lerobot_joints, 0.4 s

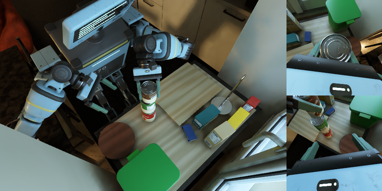R joints 115 47 -47 138 -94 92 51, 398 -126 280, 55 43 -72, 62 -79 1, 108. L joints 112 20 -52 113 -114 99 48, 499 14 283, 56 -38 -73, -55 -83 0, 65. Torso joints 422. Camera 776 -198 872, -43 28 -86, 62 78 -6
{"right_j1.pos": 114.7, "right_j2.pos": 47.1, "right_j3.pos": -47.0, "right_j4.pos": 138.1, "right_j5.pos": -93.6, "right_j6.pos": 91.9, "right_j7.pos": 51.1, "right_grip.pos": 98, "left_j1.pos": 111.8, "left_j2.pos": 19.9, "left_j3.pos": -52.2, "left_j4.pos": 113.3, "left_j5.pos": -114.5, "left_j6.pos": 99.4, "left_j7.pos": 47.9, "left_grip.pos": 59, "t1.pos": 421.7}

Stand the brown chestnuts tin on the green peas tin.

{"right_j1.pos": 114.7, "right_j2.pos": 47.1, "right_j3.pos": -47.0, "right_j4.pos": 138.2, "right_j5.pos": -93.6, "right_j6.pos": 91.9, "right_j7.pos": 51.2, "right_grip.pos": 98, "left_j1.pos": 110.7, "left_j2.pos": 22.4, "left_j3.pos": -55.1, "left_j4.pos": 118.7, "left_j5.pos": -114.5, "left_j6.pos": 97.6, "left_j7.pos": 51.9, "left_grip.pos": 44, "t1.pos": 421.9}
